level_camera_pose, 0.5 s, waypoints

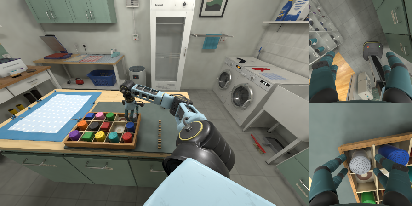R -148 508 502, 0 100 0, -21 0 -98, 63, tips 19 -39 131, 19 40 131, -19 39 131, -19 -40 131. L -432 245 -150, 0 100 0, 54 0 84, 112, tips 19 66 131, 19 -66 131, -19 -66 131, -19 66 131. Base. Head -57 38. Camera 584, 0 62 78, 100 0 0
R463627375500600500479500402063t500500500i500500500m500500500r500500500 L392561213500600500554500584112t500500500i500500500m500500500r500500500 B500500500 E500500

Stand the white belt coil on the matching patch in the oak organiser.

R477615382500600500483500402062i500499500
